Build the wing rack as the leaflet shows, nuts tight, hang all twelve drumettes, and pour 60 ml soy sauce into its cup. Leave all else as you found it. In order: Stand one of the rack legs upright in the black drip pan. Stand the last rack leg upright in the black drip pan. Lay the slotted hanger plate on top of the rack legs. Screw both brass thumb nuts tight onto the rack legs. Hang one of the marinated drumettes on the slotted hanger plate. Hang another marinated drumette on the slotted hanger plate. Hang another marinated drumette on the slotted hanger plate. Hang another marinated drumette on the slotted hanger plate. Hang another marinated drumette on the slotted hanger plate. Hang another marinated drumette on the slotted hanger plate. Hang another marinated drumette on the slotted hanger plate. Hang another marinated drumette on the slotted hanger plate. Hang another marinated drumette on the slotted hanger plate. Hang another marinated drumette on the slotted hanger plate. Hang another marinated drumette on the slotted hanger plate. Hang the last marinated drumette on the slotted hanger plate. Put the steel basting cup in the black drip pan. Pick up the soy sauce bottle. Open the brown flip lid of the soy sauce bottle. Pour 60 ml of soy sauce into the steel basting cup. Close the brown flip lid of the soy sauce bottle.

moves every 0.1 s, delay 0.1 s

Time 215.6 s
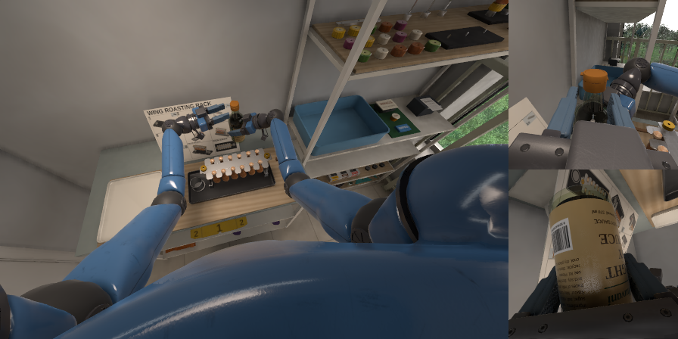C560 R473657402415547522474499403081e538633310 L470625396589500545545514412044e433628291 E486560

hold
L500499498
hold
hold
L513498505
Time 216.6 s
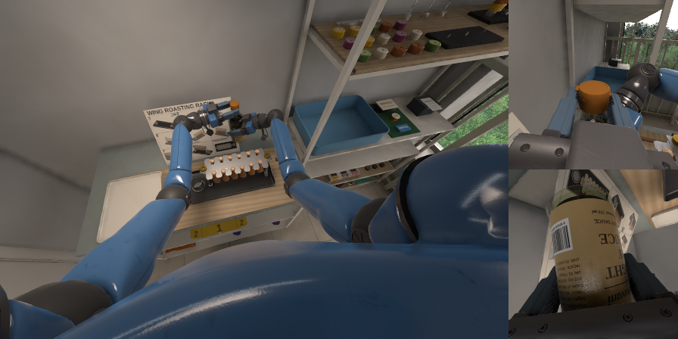C560 R472656402415547522474499403081e538633310 L481624402589501545545514412044e437624295 E486560

L500487496
L500485496
L500487497
L501490499
hold
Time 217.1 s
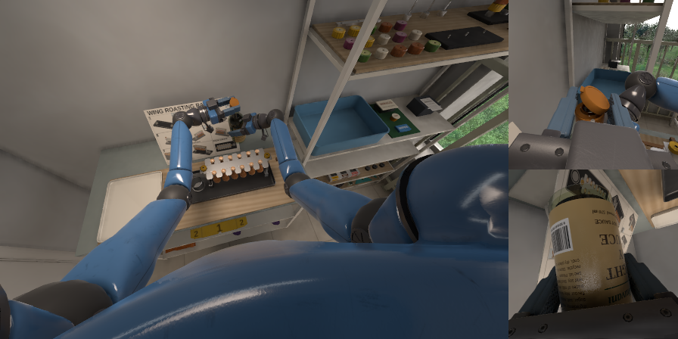C560 R473657402415547522474499403081e538633310 L482619401589501545545514412044e437625295 E486560

hold
hold
hold
L499500497
L499500496
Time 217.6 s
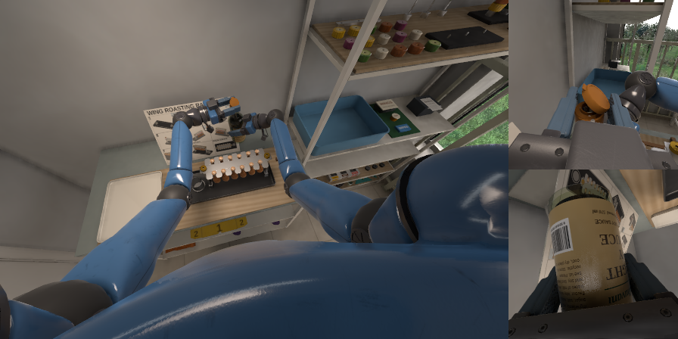C560 R473657402415547522474500403080e538633310 L482620401589501545545514412044e438625295 E486560

hold
L500499498
hold
hold
L501491496
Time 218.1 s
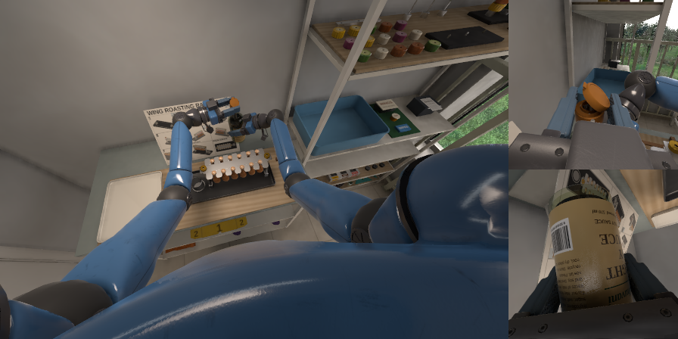C560 R473657402415547523474500403080e538633310 L482620401589501545545514412044e437625295 E486560

L503484493
L505481489
L507482485
L509486482
L510491480
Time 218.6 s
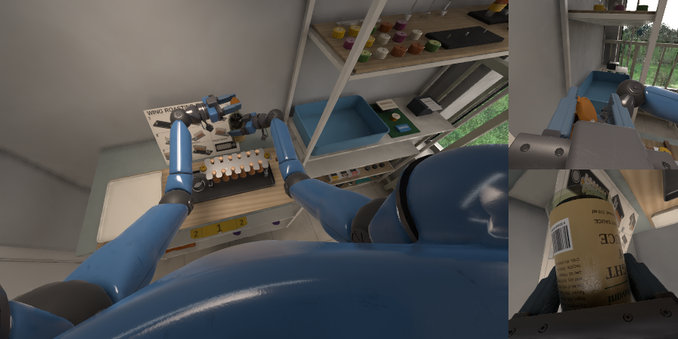C560 R473656402415547522474499403080e538633310 L485611394589501546545514412044e439629291 E486560

L510496481
L508499485
L504500491
hold
hold
